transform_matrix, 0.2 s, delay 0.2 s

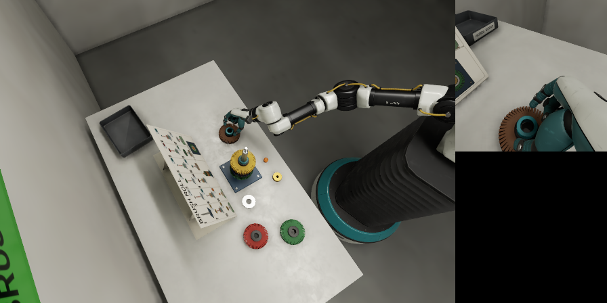R 428 -776 65, 50 -8 -86, -16 -99 0, 34, tips 16 13 124, 15 80 126, 6 44 66, -10 42 58, -22 40 53. Base. Camera 864 -458 1145, -29 -22 -93, -64 76 2
matrix: 0.853 -0.162 0.496 0.428 -0.141 -0.987 -0.080 -0.776 0.502 -0.001 -0.865 0.065; gripper: 0.034; thumb: 0.016 0.013 0.124; index: 0.015 0.080 0.126; middle: 0.006 0.044 0.066; ring: -0.010 0.042 0.058; little: -0.022 0.040 0.053
base: 0.000 0.000 0.000

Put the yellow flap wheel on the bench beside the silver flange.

matrix: 0.848 -0.200 0.490 0.448 -0.172 -0.980 -0.101 -0.729 0.501 0.002 -0.866 0.153; gripper: 0.036; thumb: 0.016 0.012 0.124; index: 0.015 0.082 0.125; middle: 0.006 0.044 0.073; ring: -0.010 0.042 0.063; little: -0.021 0.039 0.058
